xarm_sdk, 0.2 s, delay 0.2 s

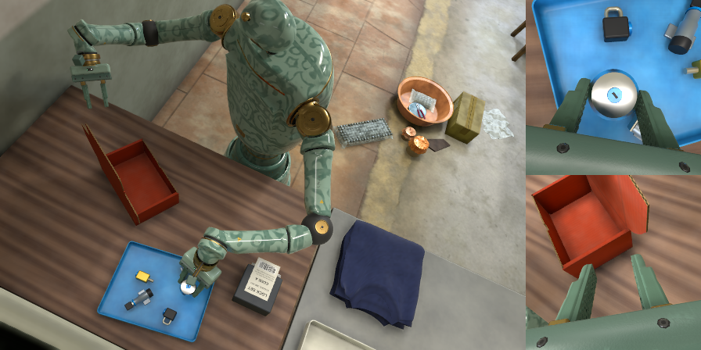R 579 -230 203, 25 71 -66, 94 -34 -1, 39. L 615 399 67, 45 12 -89, 25 -97 -1, 50. Base. Camera 746 609 1226, -41 -30 -86, -80 58 18
right.set_servo_cartesian([579.5, -230.1, 202.8, -179.4, -48.5, 69.6])
right.set_gripper_position(302)
left.set_servo_cartesian([614.7, 399.4, 67.2, -179.4, -27.6, 14.0])
left.set_gripper_position(384)
base.move(0.0, 0.0, 0.0)

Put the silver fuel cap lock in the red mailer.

right.set_servo_cartesian([579.4, -230.4, 202.6, -179.4, -48.5, 69.5])
left.set_servo_cartesian([609.2, 313.9, 108.6, -179.4, -25.2, 11.8])
left.set_gripper_position(308)
base.move(-0.1, 0.0, 0.0)
